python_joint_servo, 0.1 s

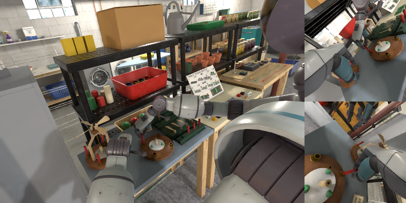R joints 77 16 -60 80 66 -57 -49, 805 135 877, 35 6 -94, -1 100 6, 1, tips 21 42 153, 25 71 155, 9 55 79. L joints 30 49 -11 123 39 -57 6, 662 292 928, 33 2 -94, -85 45 -28, 16, tips 21 -33 153, 23 -84 155, 9 -54 93. Torso joints 485. Base. Camera 1 453 1546, 79 -42 -46, -52 -85 -11
right.servo_j([1.344, 0.286, -1.046, 1.391, 1.159, -0.987, -0.850])
right.gripper.move(0.001)
right.move_thumb(0.021, 0.042, 0.153)
right.move_index(0.025, 0.071, 0.155)
right.move_middle(0.009, 0.055, 0.079)
left.servo_j([0.517, 0.857, -0.197, 2.154, 0.679, -1.003, 0.100])
left.gripper.move(0.016)
left.move_thumb(0.021, -0.033, 0.153)
left.move_index(0.023, -0.084, 0.155)
left.move_middle(0.009, -0.054, 0.093)
torso.move(0.485)
base.move(0.000, 0.000, 0.000)

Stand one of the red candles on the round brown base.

right.servo_j([1.341, 0.285, -1.047, 1.388, 1.158, -0.984, -0.853])
right.gripper.move(0.000)
right.move_thumb(0.025, 0.053, 0.150)
right.move_index(0.026, 0.060, 0.152)
left.move_thumb(0.022, -0.033, 0.153)
